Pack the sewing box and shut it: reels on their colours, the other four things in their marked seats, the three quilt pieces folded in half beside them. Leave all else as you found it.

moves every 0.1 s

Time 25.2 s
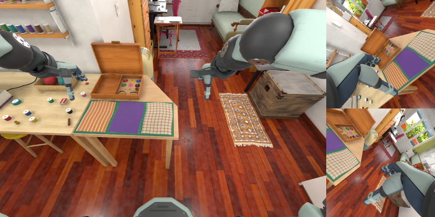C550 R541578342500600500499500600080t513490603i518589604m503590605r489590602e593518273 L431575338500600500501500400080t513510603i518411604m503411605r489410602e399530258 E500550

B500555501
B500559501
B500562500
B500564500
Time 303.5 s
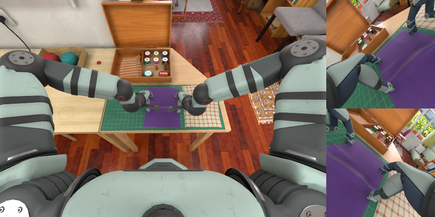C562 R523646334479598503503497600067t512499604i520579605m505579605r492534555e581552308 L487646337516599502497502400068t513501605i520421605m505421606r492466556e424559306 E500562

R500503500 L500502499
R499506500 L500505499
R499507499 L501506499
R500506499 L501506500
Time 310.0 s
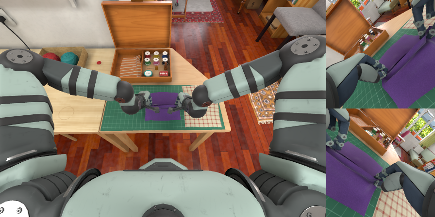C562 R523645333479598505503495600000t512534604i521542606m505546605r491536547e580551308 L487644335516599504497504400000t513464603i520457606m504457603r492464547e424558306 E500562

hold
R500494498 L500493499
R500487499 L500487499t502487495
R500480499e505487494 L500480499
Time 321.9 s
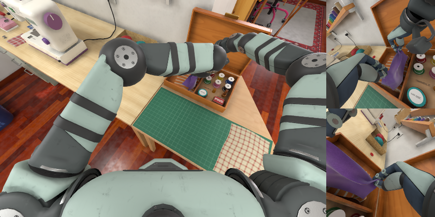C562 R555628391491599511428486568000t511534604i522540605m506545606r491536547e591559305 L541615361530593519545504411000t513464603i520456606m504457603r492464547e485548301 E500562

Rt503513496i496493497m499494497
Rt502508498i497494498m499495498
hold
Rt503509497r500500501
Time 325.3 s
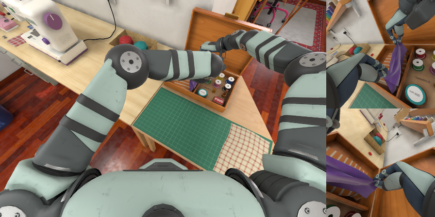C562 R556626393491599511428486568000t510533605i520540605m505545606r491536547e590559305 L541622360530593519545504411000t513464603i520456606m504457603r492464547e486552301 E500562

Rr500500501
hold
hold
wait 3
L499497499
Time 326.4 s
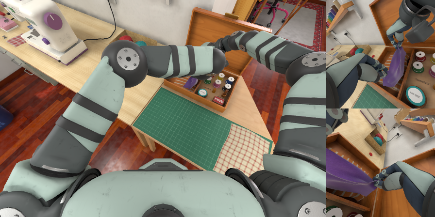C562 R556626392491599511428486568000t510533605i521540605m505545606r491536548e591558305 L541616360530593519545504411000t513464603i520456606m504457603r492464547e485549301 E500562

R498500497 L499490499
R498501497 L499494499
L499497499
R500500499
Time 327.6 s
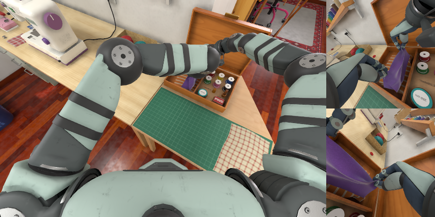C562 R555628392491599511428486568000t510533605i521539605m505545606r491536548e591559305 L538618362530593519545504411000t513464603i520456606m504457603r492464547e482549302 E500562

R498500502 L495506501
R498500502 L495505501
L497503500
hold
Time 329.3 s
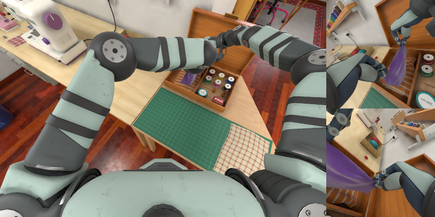C562 R554619394488598515429481568000t510533605i521539605m505545606r491536548e591556304 L535613364530593519545504411000t513464603i520456606m504457603r492464547e480546303 E500562

R492489504502499502500 L492493504
R486495507502499502500 L487496507
R481498510502500503500 L481498509e483502507
R476499512502500503500 L477499511
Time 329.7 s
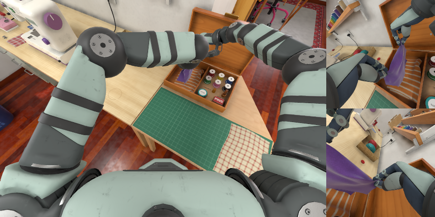C562 R547617398484597517429476567000t510533605i521540605m505545606r491536548e588557306 L529612367530593519545504411000t513464603i520456606m504457603r492464547e475545304 E500562

R474500513503500502500 L477500512
R477500511503500502500 L480500510
R482500509503500502500 L484500507
R485501507503500502500 L486501506
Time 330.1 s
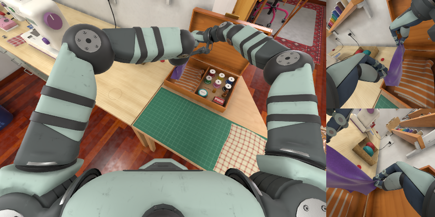C562 R538617403481596521430472565000t510533605i521540605m505545606r491536548e580561309 L522612372530593519545504411000t513464603i520456606m504457603r492464547e468545306 E500562

R486501506503500502500 L488502506
R488503505502501502500 L489502505
R490502504502501502500 L491502503
R494501501502500502500
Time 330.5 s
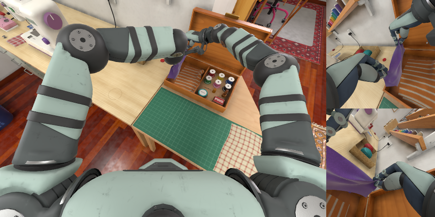C562 R534618406478595524431468565000t510533605i521539605m505545606r491536548e576565311 L518614374530593519545504411000t513464603i520456606m504457603r492464547e465545307 E500562

L498499499
R500499498
hold
hold
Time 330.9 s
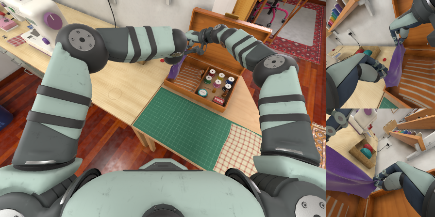C562 R534618406477594524431467565000t510533605i521539605m505545606r491536548e576565311 L518614374530593519545504411000t513464603i520456606m504457603r492464547e465545307 E500562

hold
hold
hold
hold
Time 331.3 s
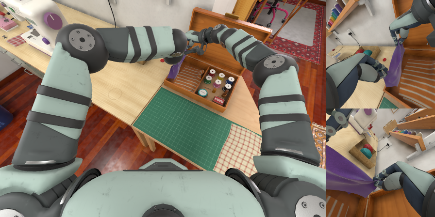C562 R534618406477594524431467565000t510533605i521539605m505545606r491536548e576565311 L518614374530593519545504411000t513464603i520456606m504457603r492464547e465545307 E500562

hold
R497501498 L498500499
R496502499 L497500500
R495504499
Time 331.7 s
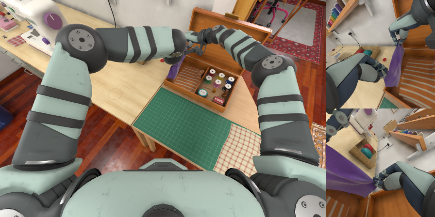C562 R533619406477594524431467565000t510533605i521539605m505545606r491536548e576566311 L517614375530593519545504411000t513464603i520456606m504457603r492464547e464545307 E500562

R496505498 L497499500
R497506496 L497500500
R498508495 L497500500
R499510495
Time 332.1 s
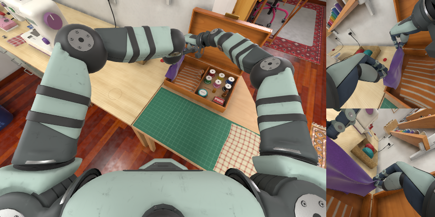C562 R532623405477594524431467565000t510533605i521539605m505545606r491536548e576567311 L517614375530593519545504411000t513464603i520456606m504457603r492464547e464545307 E500562

R498512495 L497500499
R498512494 L497500500
R499512494 L497501500
R500510495
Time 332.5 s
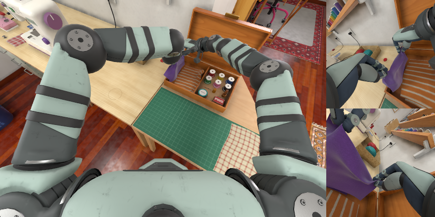C562 R532629404477594524431467565000t510533605i521539605m505545606r491536548e577569311 L516615375530593519545504411000t513464603i520456606m504457603r492464547e464546307 E500562

R500508496 L499501499
R501506497 L501503498
R503504498 L503506496
R505503499 L505509495
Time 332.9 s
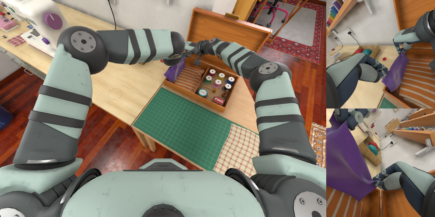C562 R533631403477594524431467565000t510533605i521539605m505545606r491536548e577571311 L517617375530593519545504411000t513464603i520456606m504457603r492464547e464547307 E500562

R507503498 L507511493
R508503497 L510512492
R509503496 L512512491
R511504495 L513513490
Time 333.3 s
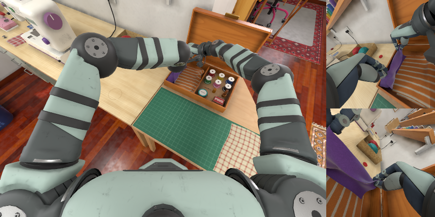C562 R537633403477594524431467565000t510533605i521539605m505545606r491536548e579572310 L522622372530593519545504411000t513464603i520456606m504457603r492464547e468550307 E500562

R511505494e507507497 L514513489
R511505494e508508496 L514513489
R511506493 L514514489
R511506493t504511497i498495498m500495497 L513514490
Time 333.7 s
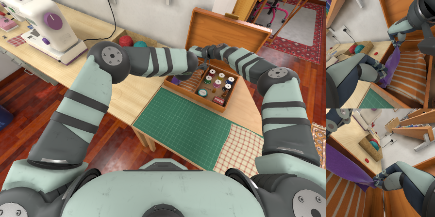C562 R541636401477594524431467565000t510533605i521539605m505545606r491536548e584574309 L528628369530593519545504411000t513464603i520456606m504457603r492464547e474554307 E500562

R510506493t504510497 L512514490
R510506493t504512496i498494498m499494497 L511513491
R509507494t504514495i497494497r500500499 L511513491
R507507494t504512496i497494498m499494497 L510512492
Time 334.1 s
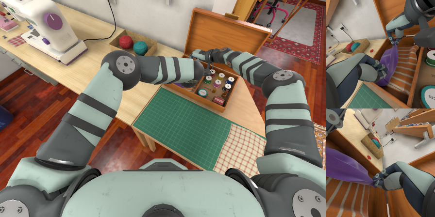C562 R546640398477594524431467565000t510533605i521540605m505545606r491536547e587575307 L534635365530593519545504411000t513464603i520456606m504457603r492464547e480559306 E500562

R506506494t504513495 L509511493
R505505495t504515495i497493497m500493496 L507509494
R505505496t504513495 L505507494
R503504496t503510497i497495498m500495498 L503506495e502509499
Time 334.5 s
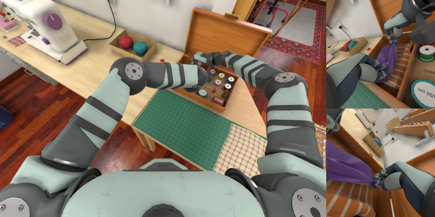C562 R549642397477594524431467565000t510533605i521540605m506545606r491536547e589576306 L537639363530593519545504411000t513464603i520456606m504457603r492464547e483562305 E500562

R502502496t503511497 L502504497e499510500
R500501497t503513496i497494497m499494497 L501502498
Rt504514495i497493497m499493496
Rt503510497i498494498m499495498
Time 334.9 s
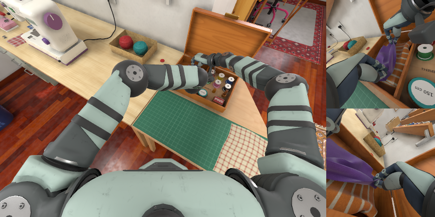C562 R549643396477594524431467565000t510534605i520540605m505545606r491536547e590576306 L538640363530593519545504411000t513464603i520456606m504457603r492464547e484565305 E500562

hold
Rr500500501
Rm500495497
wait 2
R502499497 L499500498
R505499496 L500501497
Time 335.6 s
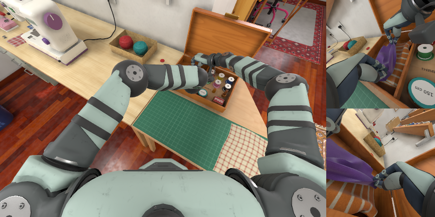C562 R550643396477594524431467565000t510533605i521540605m505545606r491536548e591576306 L538640363530593519545504411000t513464603i520456606m504457603r492464547e484565305 E500562

R506499496 L502501496
R506499496 L502501496e500507500
R506499496 L501501496e499509501
R506499496 L500501497e499507500
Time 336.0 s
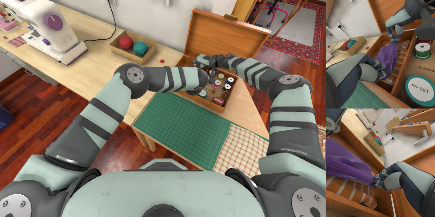C562 R553644395477594524431467565000t510533605i521540605m505545606r491536548e592576305 L539642362530593519545504411000t513464603i520456606m504457603r492464547e484567305 E500562

R505500495t504512496m500494497 L502501496
R505498496500500500500t504513496i497494498
R503500496t503511497i498495498m499495498 L500500497
hold
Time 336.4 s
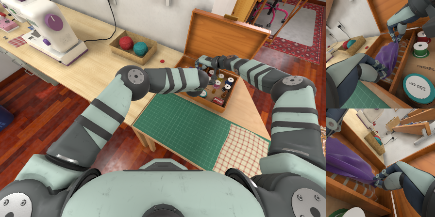C562 R555645393477594524431467565000t510533605i521540605m506545606r491536548e594576304 L539643361530593519545504411000t513464603i520456606m504457603r492464547e484569305 E500562

L499499498
hold
hold
R497496500499500499500m500494497 L497497500
R495493502499500498500 L495494502
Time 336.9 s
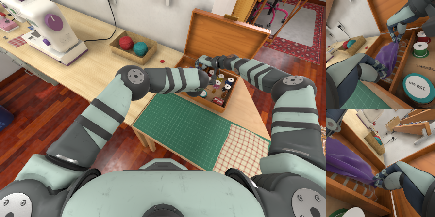C562 R555644393478595523431468565000t510533605i521540605m505545606r491536548e594576304 L539643361530593519545504411000t513464603i520456606m504457603r492464547e484569305 E500562

R494490503499500498500 L493490503
R494487502498500498500 L492487503
R494484502498500498500 L492484503
R492480503498500498500 L491482504
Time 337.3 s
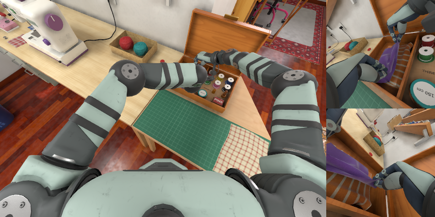C562 R553639395480596521430471566000t510533605i521540605m505545606r491536548e592572305 L537638363530593519545504411000t513464603i520456606m504457603r492464547e481565306 E500562

R491475503498500498500 L489477506
R491470504498500497500 L487472507
R491466504 L486468507
R491464504498500498500 L488466506
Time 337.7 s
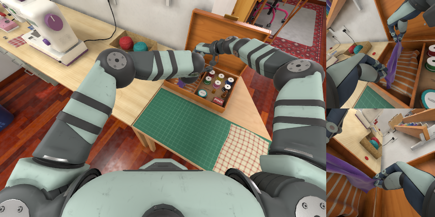C562 R549627397483597519430475567000t510533605i521540605m505545606r491536548e588564307 L532627366530593519545504411000t513464603i520456606m504457603r492464547e476557307 E500562

R494466502498500498500 L491468504
R495469501498500498500 L494471502
R497472501498500498500 L495473501
R497473501498500497500 L496474501
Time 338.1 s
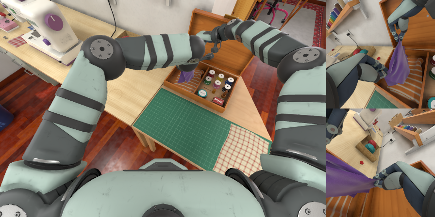C562 R547614399486598515429479567000t510533605i521540605m505545606r491536548e585556307 L529614368530593519545504411000t513464603i520456606m504457603r492464547e472550306 E500562

R498474500 L496475500
R498477499499500498500 L498477500
R499486498 L499486499
hold
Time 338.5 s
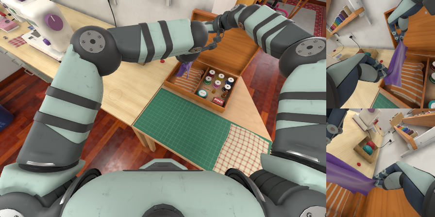C562 R547605399489598514428482568000t510533605i521540605m505545606r491536548e582551307 L529605368530593519545504411000t513464603i520456606m504457603r492464547e472545305 E500562

hold
hold
hold
hold
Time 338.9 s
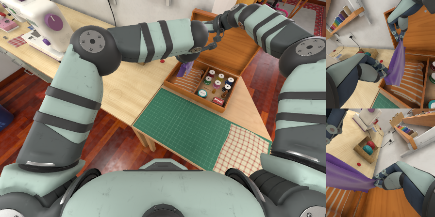C562 R547605399489598513428483568000t510533605i521540605m505545606r491536548e582551307 L529605368530593519545504411000t513464603i520456606m504457603r492464547e472545305 E500562

hold
hold
hold
hold
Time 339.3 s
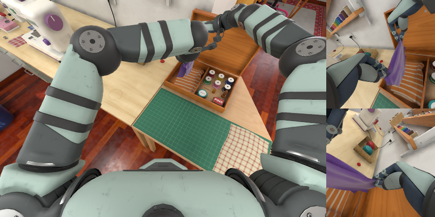C562 R547605399489598514428482568000t510533605i521540605m505545606r491536548e582551307 L529605368530593519545504411000t513464603i520456606m504457603r492464547e472545305 E500562

hold
hold
hold
hold
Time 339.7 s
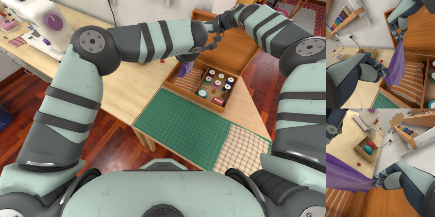C562 R547605399489598514428482568000t510533605i521540605m505545606r491536548e582551307 L529605368530593519545504411000t513464603i520456606m504457603r492464547e472545305 E500562

hold
R498499495499501500500 L496499496500501500500
R496499490499503501500 L492499492500502501500
R494499483499505501500 L487498489499503501500e486491500
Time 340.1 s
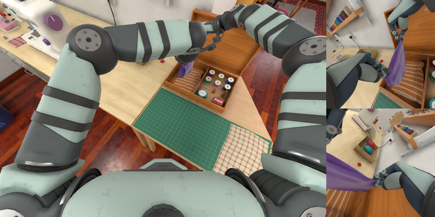C562 R546605397488598513430483569000t510533605i521540605m505545606r491536548e583550306 L527605366530594519544504410000t513464603i520456606m504457603r492464547e470544305 E500562

R494499479498506501500e517493490 L484498486499504501500
R493499475498507501500e518494489 L482499483500504502500e481488499
R492500474497508501500t503512496i497494498 L481500482499505502500e481486497
R492499472497509502500t504514495i497493497m500493496 L481500482499505502500
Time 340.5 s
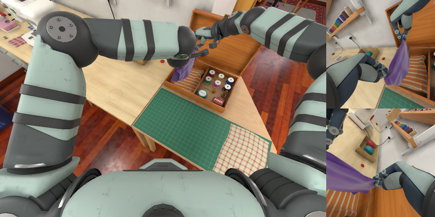C562 R544606388488599511438484577000t510533605i521540605m505545606r491536548e592546300 L520605360529594516538504407000t513464603i520456606m504457603r492464547e461538304 E500562

R491499472498509502500t504516494i496492497m499492496r500500499 L480499482499505502500
R491499472498508502500t504518493m499491495 L481499482499505502500
R491499472497508502500t504519492i496492496m499490495 L481499483499505502500
R491500472497508501500t505520492i496491496 L482499484499504502500
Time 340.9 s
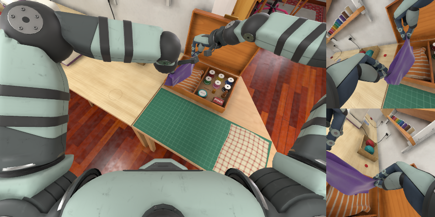C562 R540605376486599509449485585000t510534605i521540605m505545606r491536547e598542295 L512605353527595513530504405000t513464603i520456606m504457603r492464547e452535303 E500562

R490500472497508501500t504517494i496492497m499491496 L482499483499504503500
R490500472497508502500t503512496i496495498m499494497 L482499483499505503500
R490500471497509502500t503510497i497495498 L482499484499505502500e481493494
R490499471497509501500 L482500484499505502500e484489491
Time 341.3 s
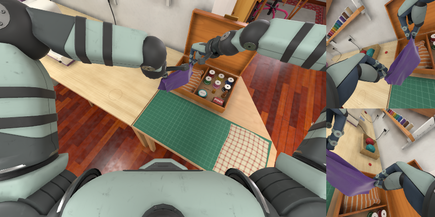C562 R536606364484599507461487591000t510533605i520540605m506545606r491536547e601540291 L505605346524597510524504403000t513464603i520456606m504457603r492464547e444532301 E500562

R489499471497508501500r500500501 L482499484500505502500
R489500471498508502500e500496498 L483499483500505502500
R489500471498508502500e498496499 L484500484499505502500
R489500472497508501500e494493500 L484500485499505503500
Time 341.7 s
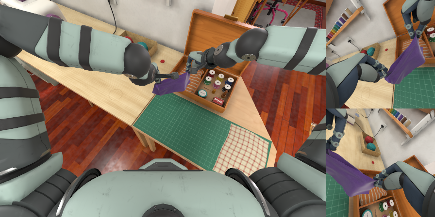C562 R532606352483598506473490596000t510533605i521540605m506545606r491536548e602537290 L498605340522597508516504401000t513464603i520456606m504457603r492464547e437529298 E500562

R489500471497508501500 L484499484499505503500
R488500471497509501500 L484499484499505502500
R488500470497509501500 L485499484499505502500
R488500471497508502500 L485499485499504502500
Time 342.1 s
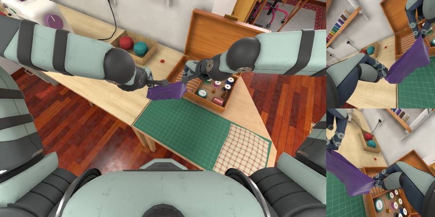C562 R527606340481598504486493599000t510533605i521540605m506545606r491536548e597531290 L492605333519598505508504400000t513464603i520456606m504457603r492464547e430527295 E500562

R489500473498508502500 L487500486500504502500
R490500477498507501500 L489500488500504502500
R492500480498506501500 L491499490500503502500
R494500485499505501500 L493499492499503501500
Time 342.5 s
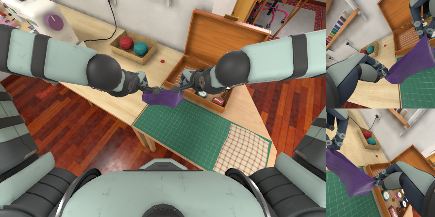C562 R523606330479598503496496600000t510533605i521540605m506545606r491536548e589525290 L487605328516599504503504400000t513464603i520456606m504457603r492464547e425527292 E500562

R496500489499503500500 L495500494
R497500494 L498499496
R499499497 L500499498
hold
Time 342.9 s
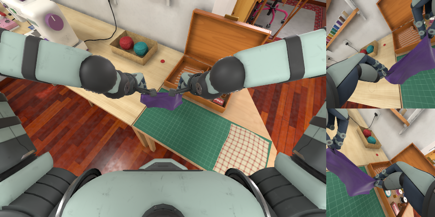C562 R522606327479598503499497600000t510533605i521540605m506545606r491536548e586523290 L486605327516599503501503400000t513464603i520456606m504457603r492464547e423527291 E500562

hold
hold
hold
L500500499
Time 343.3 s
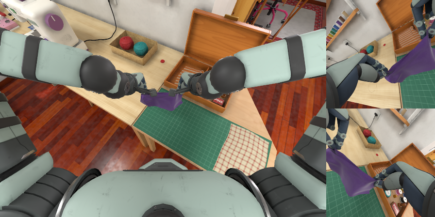C562 R522606327479598503499497600000t510533605i521540605m506545606r491536548e586523290 L486605327516599503501503400000t513464603i520456606m504457603r492464547e423527291 E500562

R500500500 L501500499
hold
hold
hold
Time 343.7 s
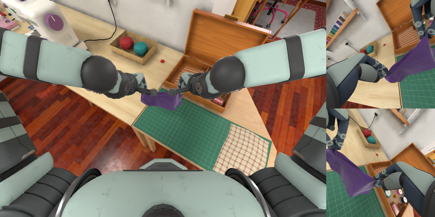C562 R522606327479598503499497600000t510533605i521540605m506545606r491536548e586523290 L486605327516599503501503400000t513464603i520456606m504457603r492464547e423527291 E500562

hold
hold
hold
hold
